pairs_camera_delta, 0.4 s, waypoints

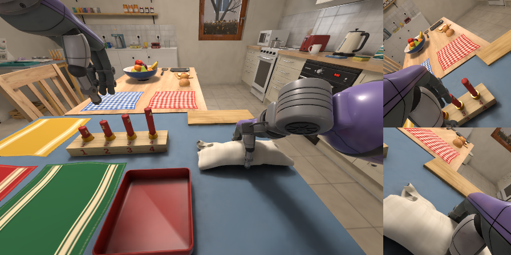R 152 70 404, 1 82 57, -8 -57 82, 79, tips 17 -3 125, 21 95 127, 4 87 126, -13 85 121. L -175 -69 258, 0 82 57, 6 57 -82, 30, tips 15 -24 124, 21 -69 125, 4 -70 125, -13 -70 122. Base. Camera 333, 0 -82 -57

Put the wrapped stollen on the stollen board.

R: position x=-1 y=-24 z=-6 grip=-15 thumb thumb_x=-1 thumb_y=+14 thumb_z=+2 index index_x=+0 index_y=+0 index_z=+0 middle middle_x=+0 middle_y=-12 middle_z=-1 ring ring_x=+0 ring_y=+0 ring_z=+0 | L: position x=+0 y=+0 z=+0 grip=+1 thumb thumb_x=+0 thumb_y=+0 thumb_z=+0 index index_x=+0 index_y=+0 index_z=+1 ring ring_x=+0 ring_y=+0 ring_z=+0
